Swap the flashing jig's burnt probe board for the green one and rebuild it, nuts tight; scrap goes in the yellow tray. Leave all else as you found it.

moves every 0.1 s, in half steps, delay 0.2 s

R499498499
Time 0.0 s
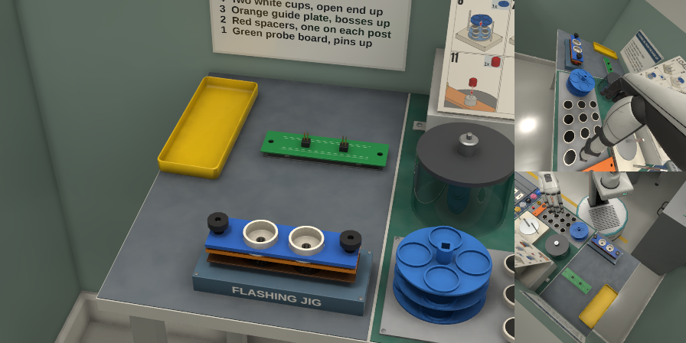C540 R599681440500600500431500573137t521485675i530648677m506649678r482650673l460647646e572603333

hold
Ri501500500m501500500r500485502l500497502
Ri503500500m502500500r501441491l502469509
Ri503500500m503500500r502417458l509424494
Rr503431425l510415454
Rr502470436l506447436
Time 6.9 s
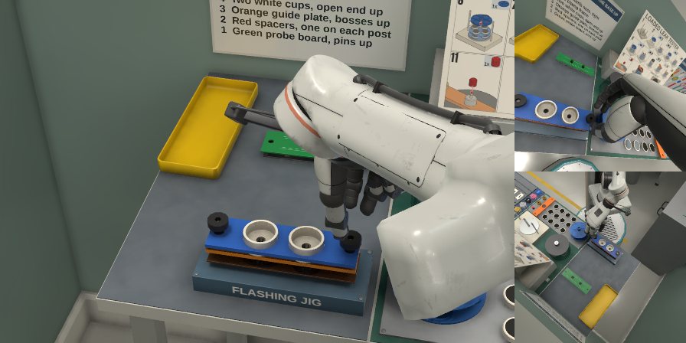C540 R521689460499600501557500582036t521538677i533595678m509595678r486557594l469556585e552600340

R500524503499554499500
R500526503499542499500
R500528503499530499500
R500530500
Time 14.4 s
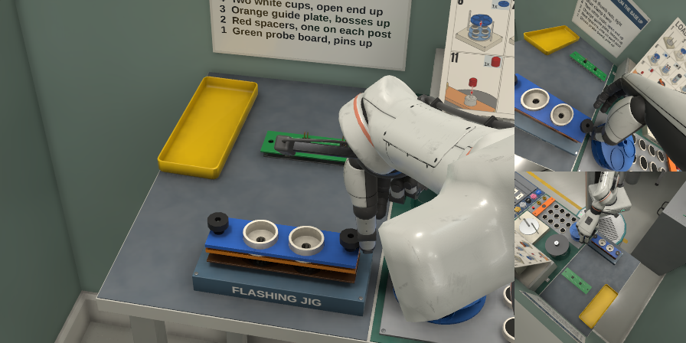C540 R527700471500600499521501598043t513531677i534595678m509595678r486557593l470555585e547599345

R459502453t511498501
R496502442t506492502
R531502449t502489502
R552502479t497490502
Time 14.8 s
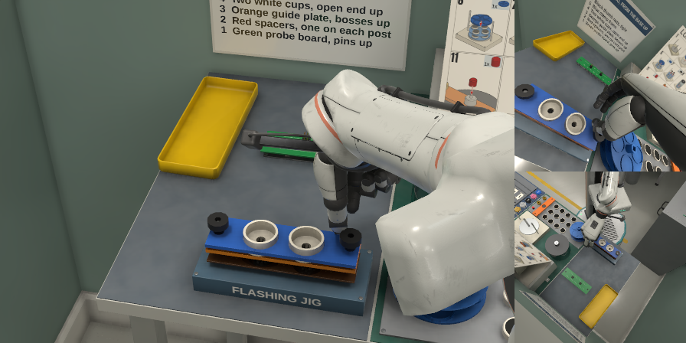C540 R518699468500600500521500598027t525547675i534595678m509595678r486557593l470555585e549599341

R559502508t491493501
R537502540t490501500
R507500558t493507499
R472498548t498510498
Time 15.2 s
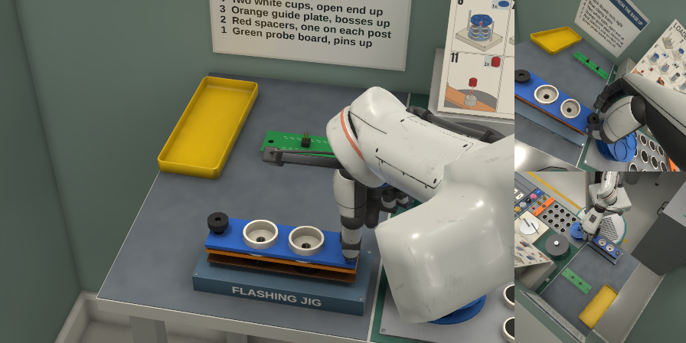C540 R528699465500600500521500598045t523529678i534595678m509595678r486557593l470555585e548599339

R446498526t504511499
R443498486t511507500
R459502453t512498501
R496502439t508492502
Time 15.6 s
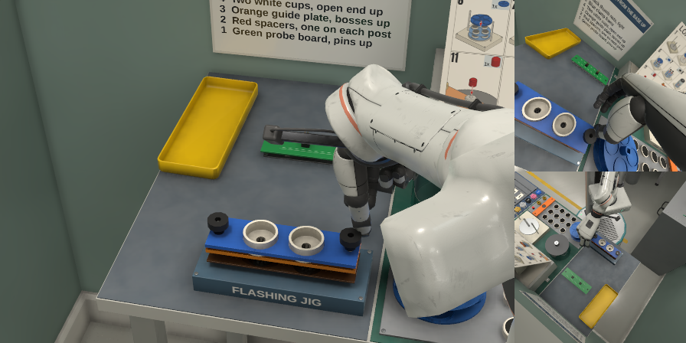C540 R521699473500600500520500598029t514545675i534595678m509595678r486557593l470555585e547599346

R527504445t502489502
R527502467t497490502
Rt493494501
Rt495497500
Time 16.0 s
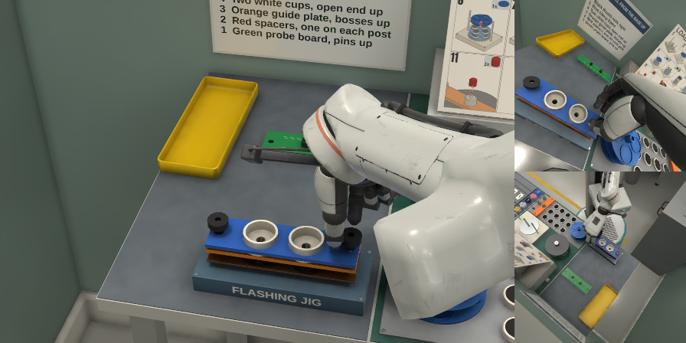C540 R521699462500600500521500598036t528538677i534595678m509595678r486557593l470555585e551600336

Rt497501500
R504500501t499503500
R527500510
R544498524
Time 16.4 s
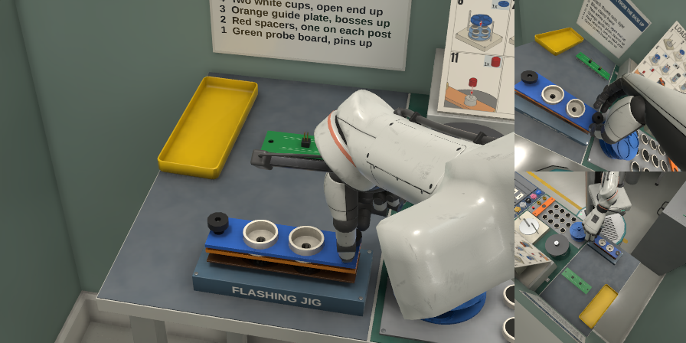C540 R522699462500600500521500598039t521535677i534595678m509595678r486557593l470555585e550600336

R530498544t500504499
R503500557t501505499
R470500544t503505499
R448500521t505503499
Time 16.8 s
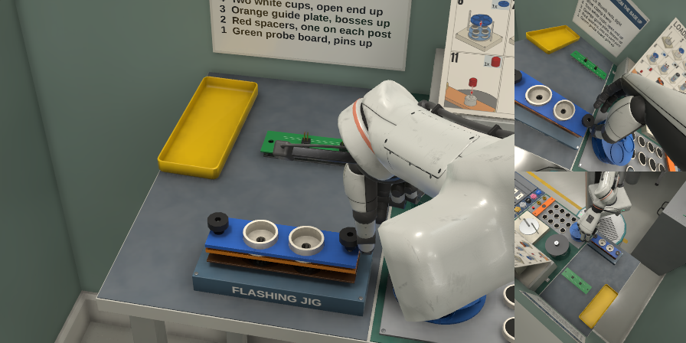C540 R528699469500600499521501598037t518536677i534595678m509595678r486557593l470555585e547599343

R445500485t506498500
R462500453t504494501
R497498443t501494502
R531500452t499495501
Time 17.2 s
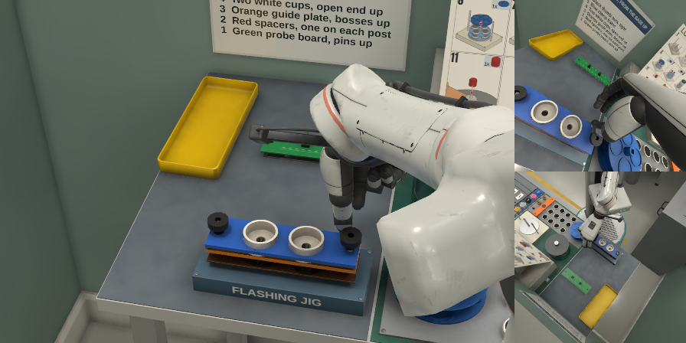C540 R519699471500600499521500598031t524543675i534595678m509595678r486557593l470555585e548599344

R552500482t498497501
R555500513t496500500
R534500542t497504500
R503500557t499505499
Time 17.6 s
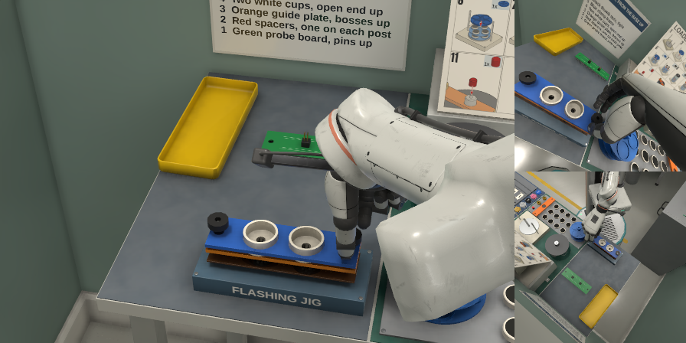C540 R526699463500600500521500598042t523532677i534595678m509595678r486557593l470555585e549600337

R469500545t502506499
R446500520
R445500485t506499501
R462502453t505494502
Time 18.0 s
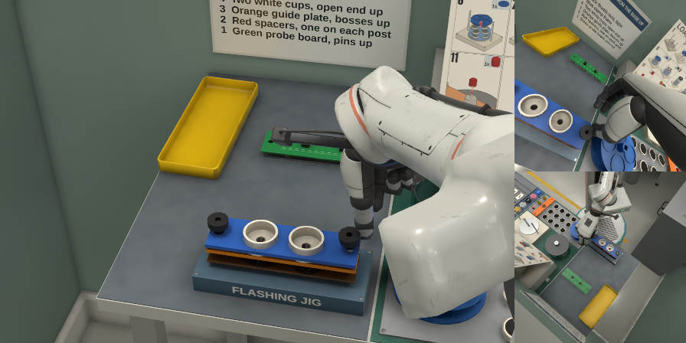C540 R524699473500600499521501598031t517543675i534595678m509595678r486557593l470555585e547599347

R499500442t501494501
R527500448t499495501
R524498465t497497500
R507498479t497500500
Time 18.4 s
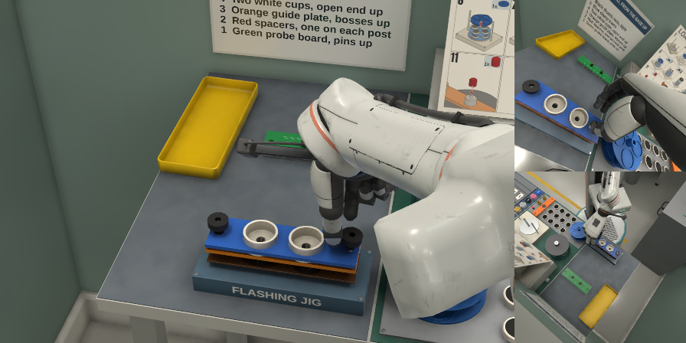C540 R520699464500600500522500598037t526537677i534595678m509595678r486557593l470555585e550600337

R499498490t498501500
R499500496
hold
hold
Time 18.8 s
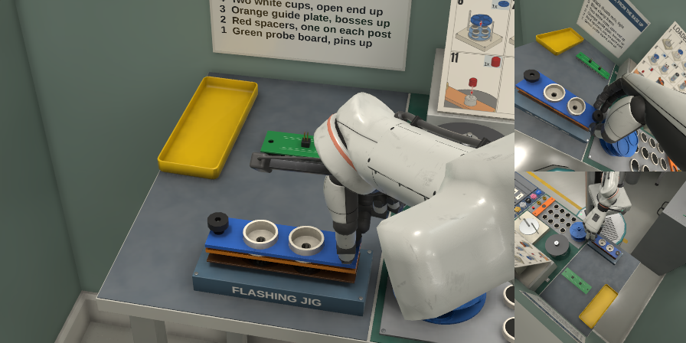C540 R522699460500600500521500598037t522537677i534595678m509595678r486557593l470555585e551601334

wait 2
Rt500506500i500494500m500495501
Rm500495501
Rt500506500i500494500m500495500
Rt500506499i500494499m500493499
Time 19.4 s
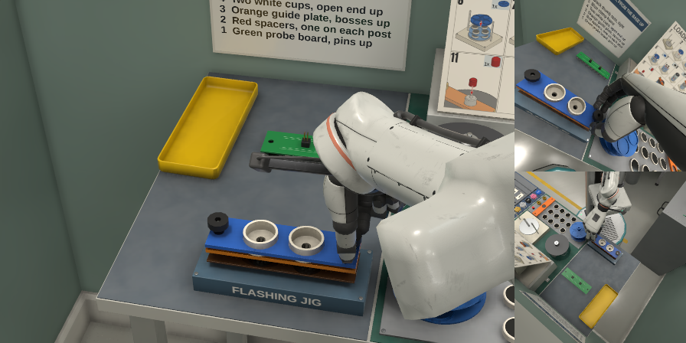C540 R521699460500600500521500598028t522542677i534590678m509592679r486557593l470555585e551601334

Rt500505500i500494500
Rt500501500i499499500m500499500
Rt500506498i499498499m500498498r500500499l500500499
Rt501512496i499495498m500495497r500500496l500500496
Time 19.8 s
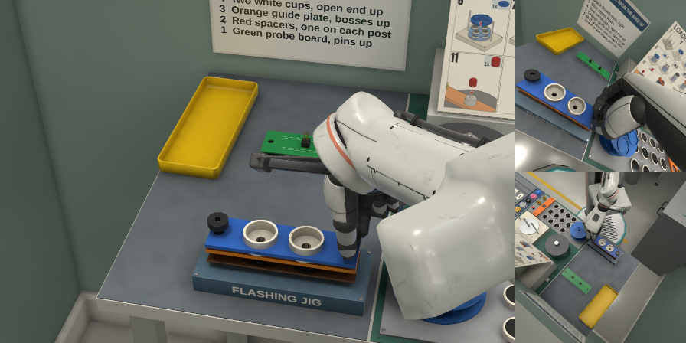C540 R522699460500600500521500598022t522544677i534586679m509588679r486557593l470555585e551601334

Rt501516495i499493498m499492497l501500496
Ri499493498r500500496l501501496
R500496500i498492497r500500496l501501496
R500492500r500500496
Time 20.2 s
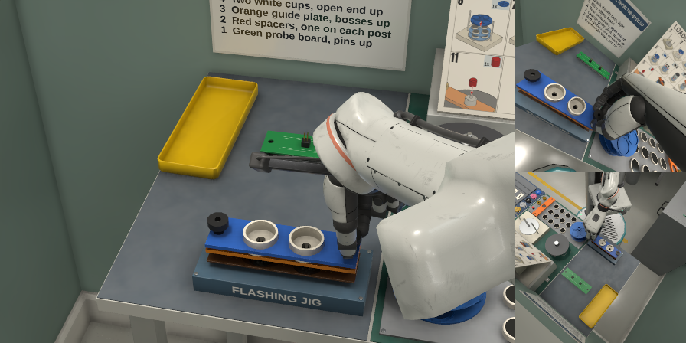C540 R521699460500600500521500598020t522546676i534586678m508588678r486557589l470556580e551601334

R500490500r500501496l500501497
Ri499493498r500501496l500501497
hold
Rr499501497l500501497
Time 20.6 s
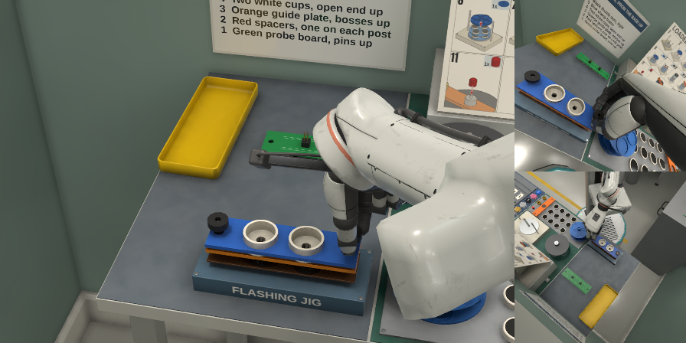C540 R521697460500600500521500598020t521546676i534586678m508588678r487557584l470557576e552601334

hold
Rr499502498l500501498
hold
R500500500
Rr500502499l500501499
hold
R500500500
hold
R501498501
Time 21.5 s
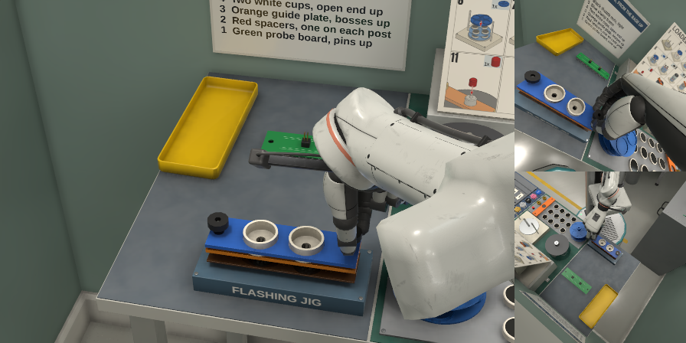C540 R521698460500600500521500598020t521546676i534586678m508588678r486561580l469560572e552601334

R501486501
R501474504
R501478516
R504492533
R507512555
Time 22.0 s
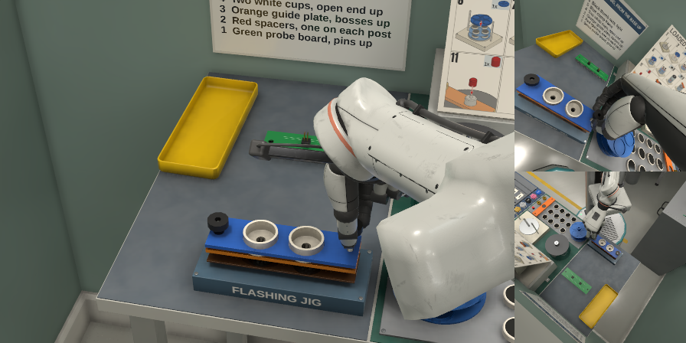C540 R522694462500600500521500598020t521546676i534586678m508588678r486561580l469560572e551601334

R509526576
R511534590
R511536596
R513536598
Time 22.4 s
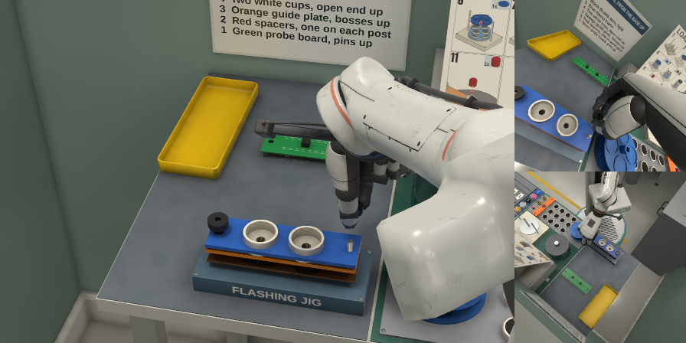C540 R523699477500600499521501598020t521546676i534586678m508588678r486561580l469560572e546598351

R513538595
R511542576
R509546559
R506548542
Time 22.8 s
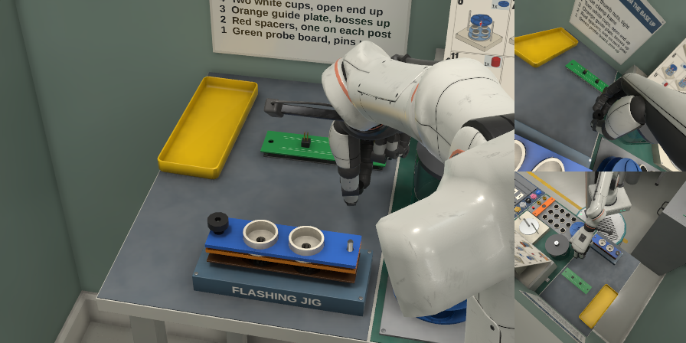C540 R526708497500600498521502598020t521546676i534586678m508588678r486561580l469560572e542600372

R504546530
R501536516
R500522506
R500508500
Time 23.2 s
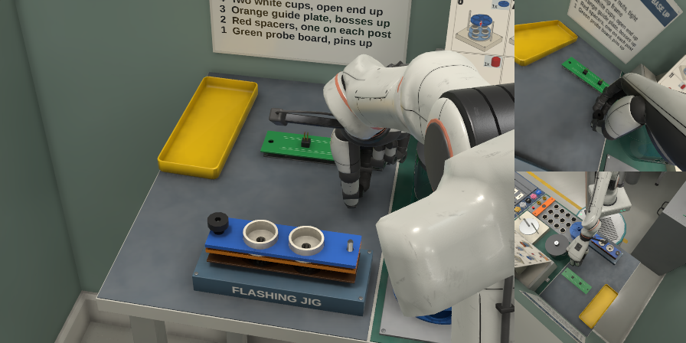C540 R526718504500600499521501598020t521546676i534586678m508588678r486561580l469560572e540603382

hold
hold
hold
hold
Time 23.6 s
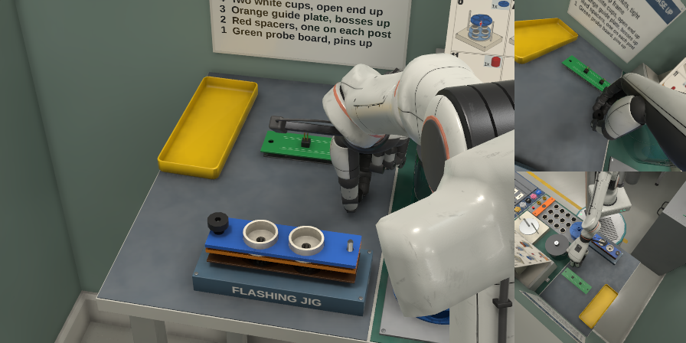C540 R526719505500600500521500598020t521546676i534586678m508588678r486561580l469560572e540603383

R500498497t500513497m500492497
hold
hold
R501498499
hold
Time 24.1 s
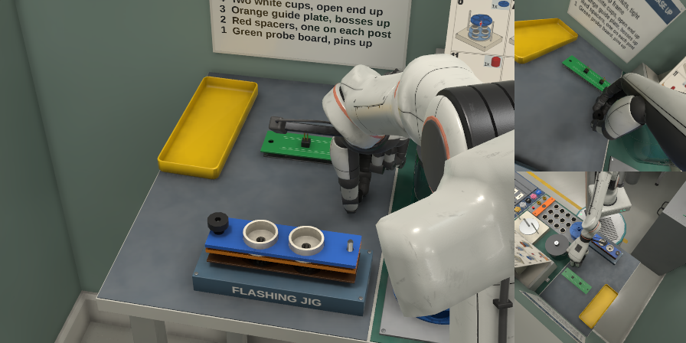C540 R526719505500600500521500598020t521546677i534586678m508588678r486561580l469560572e540603383

hold
R500498497t501507498i499497499m500496498
Rt501500500i500500501m500499500
R500498497t500499500i500501500m500501500
Rt500499500i500502500m500502500
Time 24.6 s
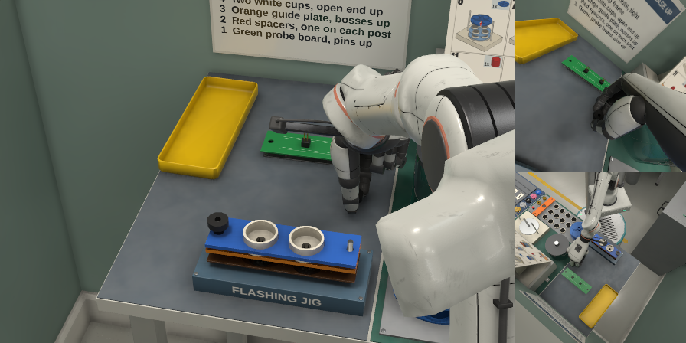C540 R527719504500600500521500598021t521545677i534586678m508588678r486561580l469560572e540603382

Rt500498500m500502500
Rt500498500i500503500m500503500
Rt500492500i500508500m500508500r500499502l501498504
Ri500508500m500507500r500497509l500498504
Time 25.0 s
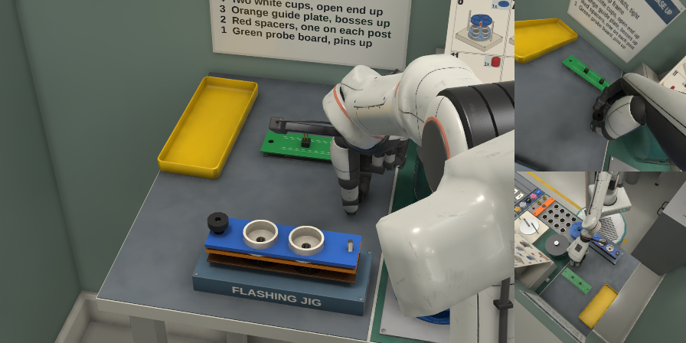C540 R526719504500600500521500598026t521542677i534588678m508591678r486561580l469560572e540603382

Ri500506500r500499507l501497508
R500492497r500499504l500499505
R500478497r500500503l500500504
R497460497l501500502
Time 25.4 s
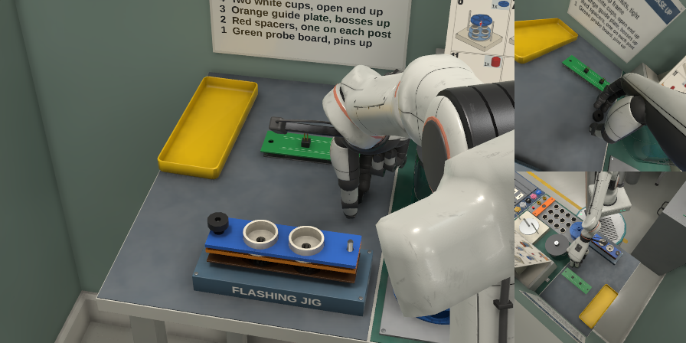C540 R527719504500600500521500598040t521536677i534596678m509598678r486559587l469557579e540603382

R490440496r500500503l501500502
R475430489t501503500i500499500m500499500r500499505l501499504
R449432477t501507499i500497500m500497499r500499503l501499502
R426440466t501502500i500499500m500499500r500499502l501499502
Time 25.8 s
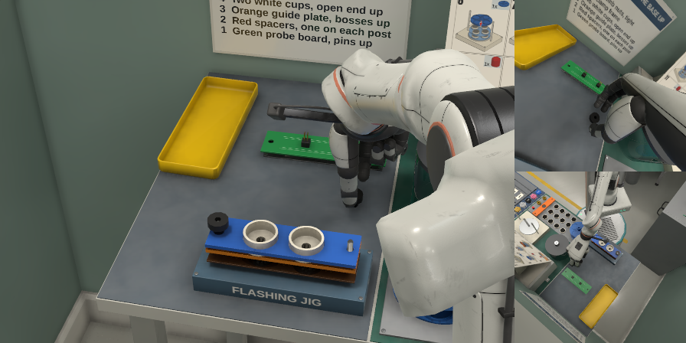C540 R525709504500600500521500598041t521535677i534597678m508598678r486558590l469557582e541601376

R417444462i500499500m500499500
R411446459t500498500r500500501
R408452451
R411462442
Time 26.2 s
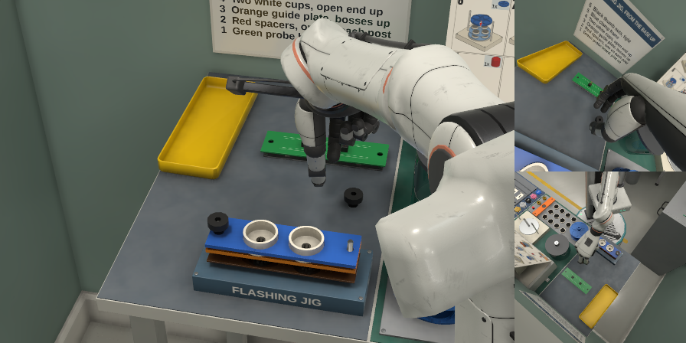C540 R506694495500600501522499598036t522538677i534595678m508596678r486557594l470555585e539600369

R416472434
R418482427
R424488427
R436494436
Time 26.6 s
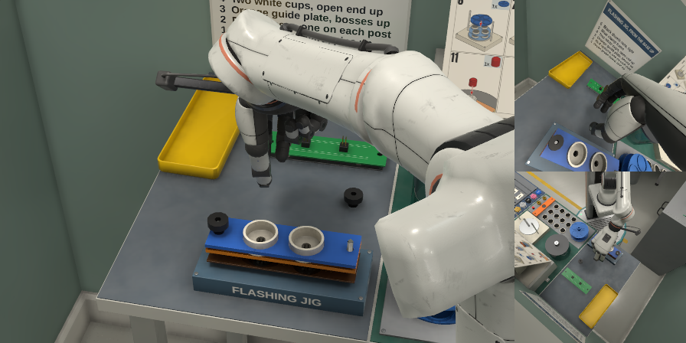C540 R490688483500600501522499598036t522538676i534595678m508596678r486557594l470555585e539599362

R455496452
R472498469
R487500484
hold
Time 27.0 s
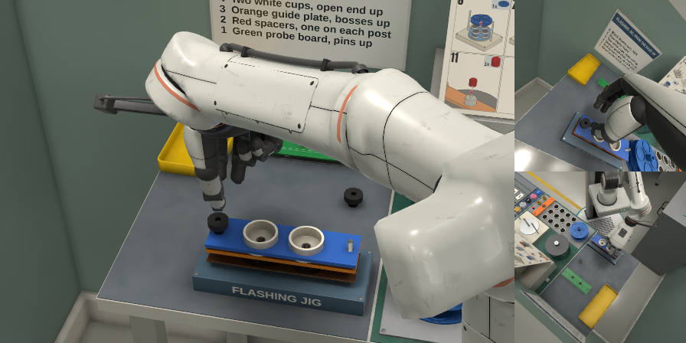C540 R477686471500600501522499598036t522538676i534595678m508596678r486557594l470555585e540599359

hold
hold
hold
hold
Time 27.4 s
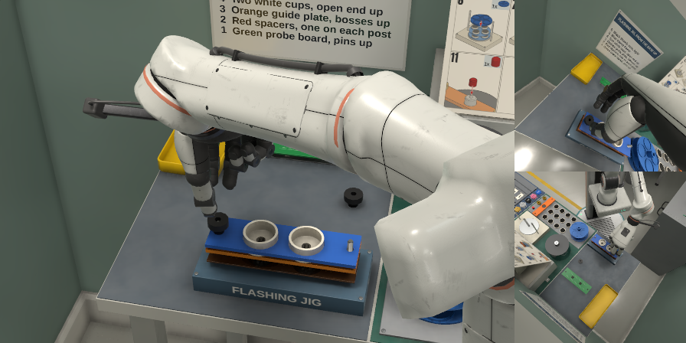C540 R476686470500600500521500598036t522538676i534595678m508596678r486557594l470555585e540599360

hold
R500504500500514500500
R500510500500532500500
R500518500500546500500
R500522500500556500500
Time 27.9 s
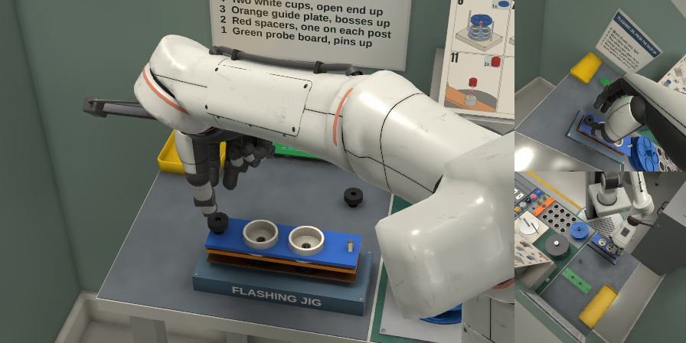C540 R476687470500600500529500596036t522538676i534595678m508596678r486557594l470555585e538599362

R500524500500562500500
R500524500499560499500
R501526501499552499500
R500528500499540499500
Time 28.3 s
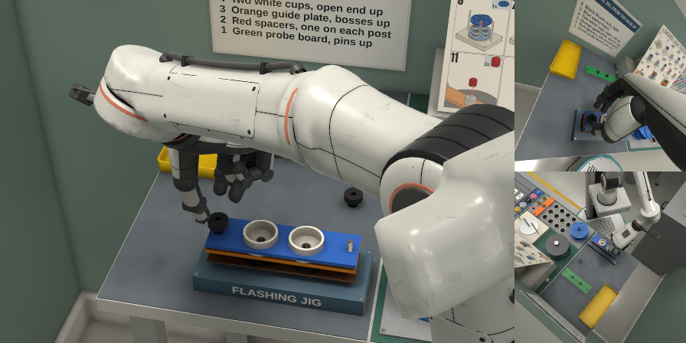C540 R476693470499600501570500572036t522538676i534595678m508596678r486557594l470555585e528602371

R501530499499522499500
R501528499t500502500i500497500m500497500
R501516499t500505500i500495500m500495500
Ri500495500m500495500
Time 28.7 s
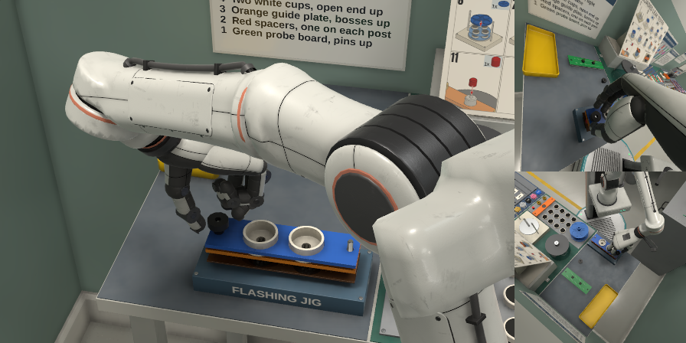C540 R476699470500600500582500557035t522538676i534594678m508595678r486557594l470555585e522605377

Rt500504500i500495500m500495500
Rt500504500i500495500m501495500
Ri500499500m501495500
Rt499500500i500498500m500499500
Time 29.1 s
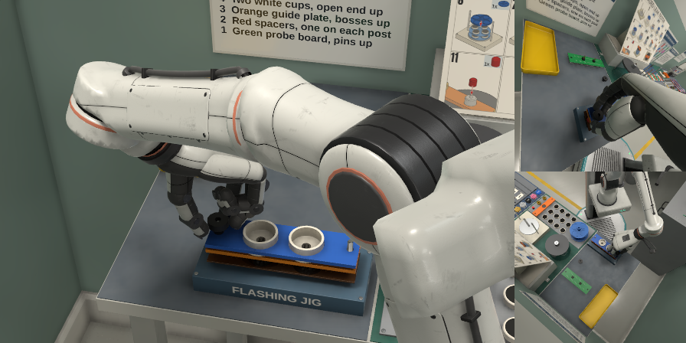C540 R476700470500600500582500557025t522543676i534589678m508589678r486557594l470555585e522605377

R501500499t501512497i499493498m499494497r500500498l500500498
Rt502524492i498487495m499488494r500500496l501500496
Rr500500496
Rt502524492i498487496m500488495r500500496l501501496
R501498499501498501500t502524492i497486496r500500496l501501496
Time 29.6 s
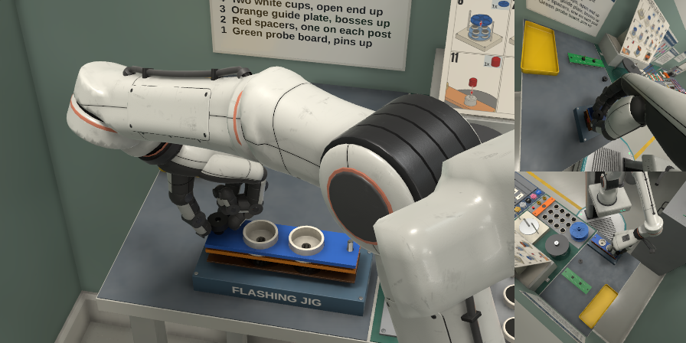C540 R476700470500600500582500557020t522546676i534587678m509587678r486557590l470555581e522605377

R501498499501486501500t502525492m499487495r500500496
R501498499500470500500t502526491i497485495r499501496l500501497
R501498499500454500500r499501496l500501497
R501498499500442500500t502529490i497484495m500486494r500501496l500501497
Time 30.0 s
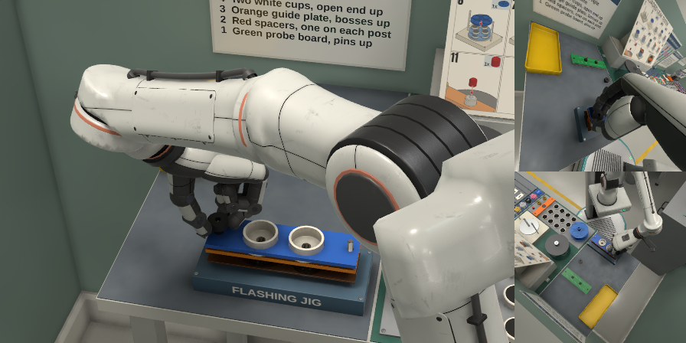C540 R476700470500600500575500566020t522546676i534587678m508586678r486557585l470557577e524603375

R501498499500438500500t503532488i497482494m500485493r500501496l500501497
R501498499501440501500t503533488m500484493
R501498499501450501500r499502498l500501498
R501498499501462501500l500501499
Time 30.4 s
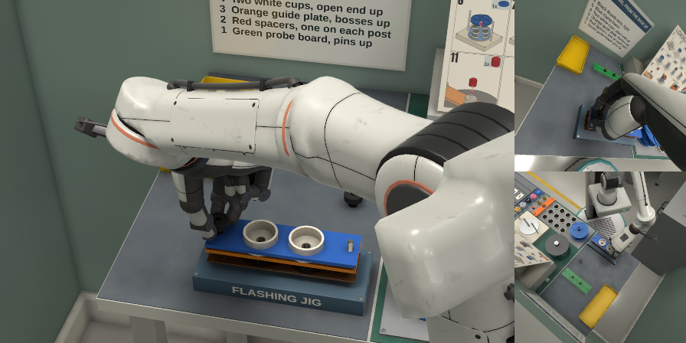C540 R476700470501600500539500592019t522546676i534586678m509586678r486558581l469558573e534600366

R500498500501478501500
Rr500502499
hold
hold
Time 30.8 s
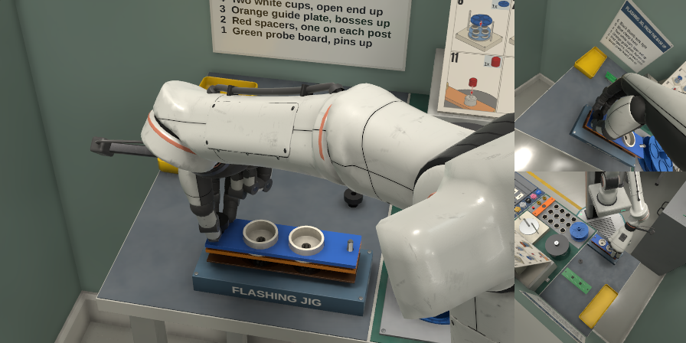C540 R476700470500600500521500598019t521546676i534586678m509587678r486560580l469559572e537599363

Rt502517495i498491497m499492497
Rt500501500i500499500m500499500r500499500
Rt500499500i500501500m500501500
Rt500499500i500502500m500502500
Rt500499500i500502500
Rt500498500i500502500m500502500
Rt500493500i500506500m500507500r500500504l501498504
Rt500494500r500498505l500498504
Rt500497500m500504500r500496506l501498508
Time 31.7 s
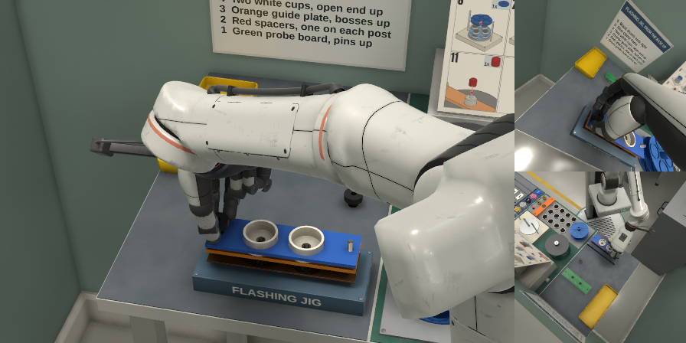C540 R476700470500600500521500598027t521542677i534590678m509590678r486560580l469559572e537599363

Rr500498508l501498506
R504500504l500500504
R507500510r500501505l500500502
R524500518r500500503l500500503
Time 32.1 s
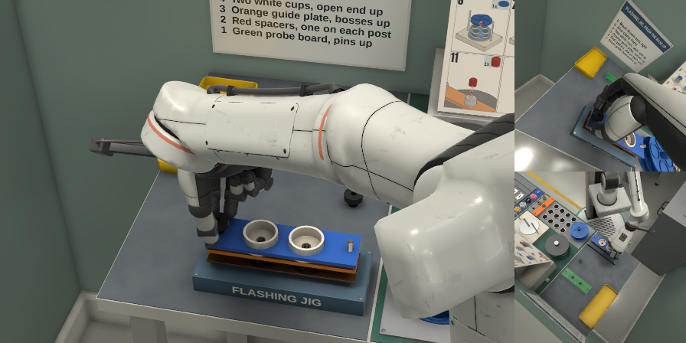C540 R476700470500600500521500598037t521538677i534595678m509596678r486557589l470556581e537599363

R544500524r500500503
R541500538l501500502
R516498555t500506499l501500501
R480498551t502507499
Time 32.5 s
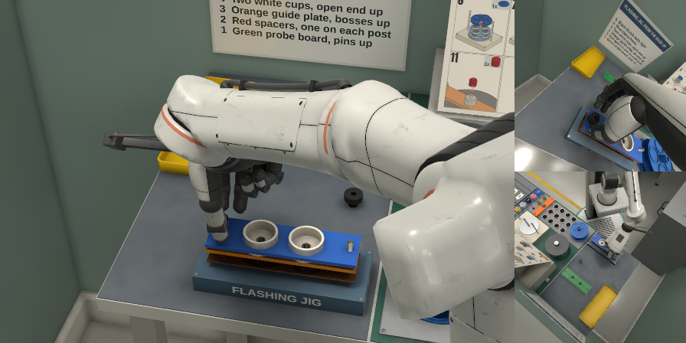C540 R482700475500600500521500598041t520533677i534595678m509596678r486557593l469556584e537599364

R452498531t505507499
R443498494t508504500
R455500460500502500500t507498501
R487500445t504494502
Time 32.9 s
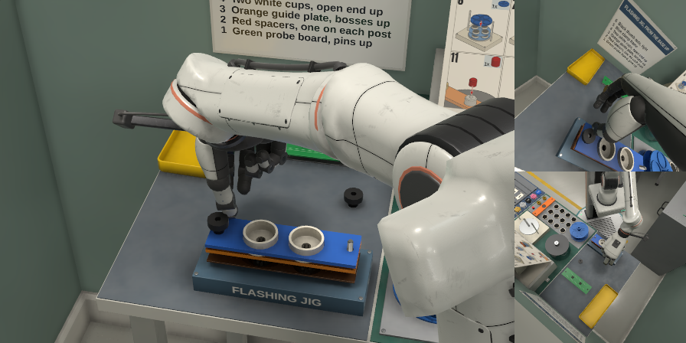C540 R477700483500600500521500598030t519544675i534595678m509596678r486557594l470556585e532601371

R523502443t501492502
R548500469t498493501
R559500503t493494500
R545500534t492500499
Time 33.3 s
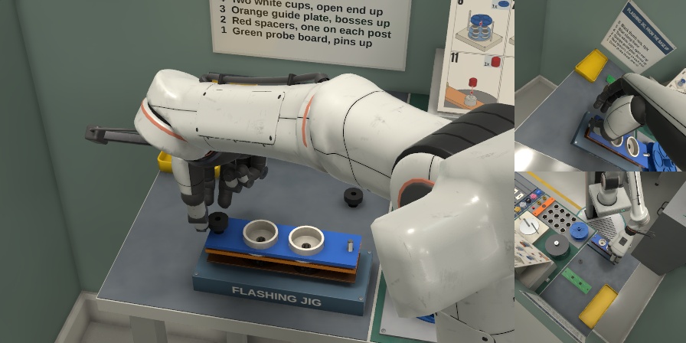C540 R476700473500600500522500598035t529539677i534595678m509596678r486557594l470556585e537599364

R518498555t493506499
R482498552t498510499
R453498533t503511499
R443498497t508508499
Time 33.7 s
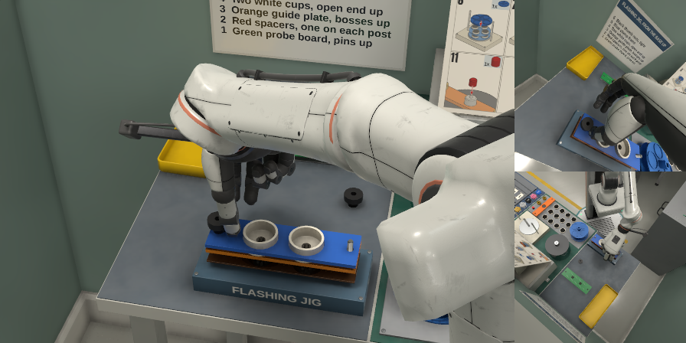C540 R482700482500600499521501598041t513533676i534595678m509596678r486557594l470556585e535600368

R452502460t510500501
R484502442t507494502
R523502443t503490502
R548500469t498490502
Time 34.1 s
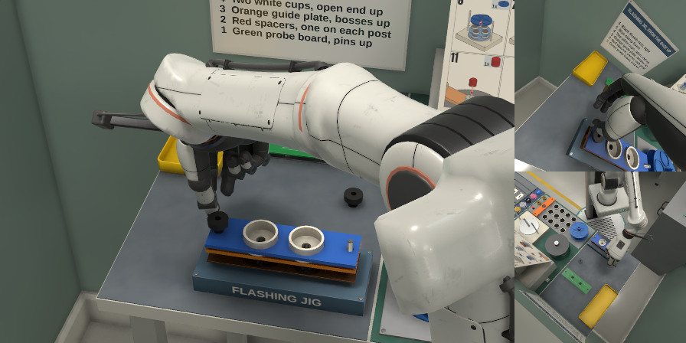C540 R473700477500600500522500598028t525546675i534595678m509596678r486557594l470556585e533600368

R561500501t493492501
R548500534t492499500
R518500555t493506499
R482498552t497509499
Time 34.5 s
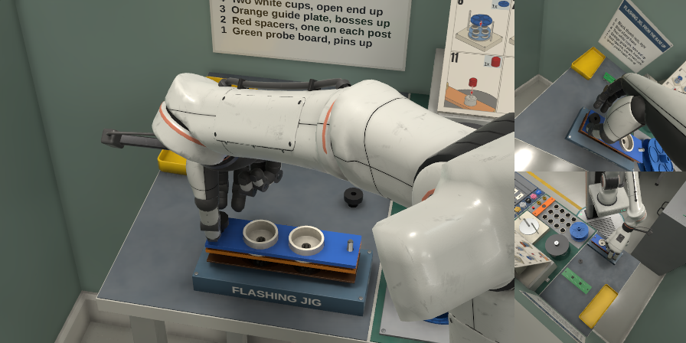C540 R482700474500600500522500598045t524529678i534595678m509596678r486557594l470556585e537599364

R451498533t503510499
R442498496t508508500
R452502460t511500501
R486502443t507494502
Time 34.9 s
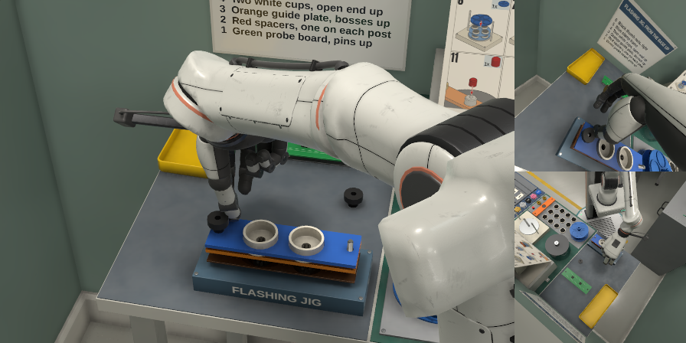C540 R477699483500600499521501598031t514544675i534595678m509596678r486557594l470556585e532601371

R523502443t503490502
R549500467t498490502
R561502501t492492501
R545502534t491499500
